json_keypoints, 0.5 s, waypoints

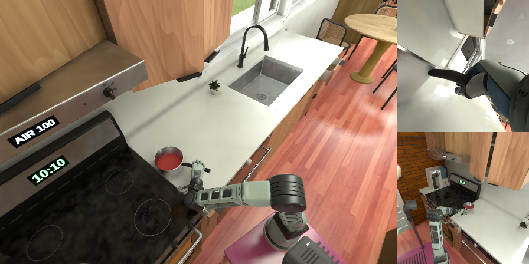R 743 202 991, 71 -40 -57, 39 -45 80, 0, tips 13 30 105, 18 44 106, 3 43 106, -10 44 103, -23 44 92. Camera 215 501 1946, 56 -35 -76, -55 -84 -2
{"arm": {"points": [657.0, 249.8, 1059.7, 738.6, 206.5, 982.5, 746.6, 197.2, 998.9], "thumb": [12.8, 30.4, 104.5], "index": [17.6, 44.3, 105.8], "middle": [3.5, 42.7, 105.8], "ring": [-10.5, 43.9, 102.5], "little": [-23.2, 43.9, 91.9]}}

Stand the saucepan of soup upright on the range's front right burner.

{"arm": {"points": [653.5, 247.4, 1084.3, 740.5, 206.8, 1011.7, 747.3, 197.1, 1027.9], "thumb": [17.9, 65.0, 84.5], "index": [15.6, 23.6, 95.3], "middle": [4.5, 31.5, 99.5], "ring": [-10.4, 37.9, 102.5], "little": [-23.1, 39.8, 91.8]}}
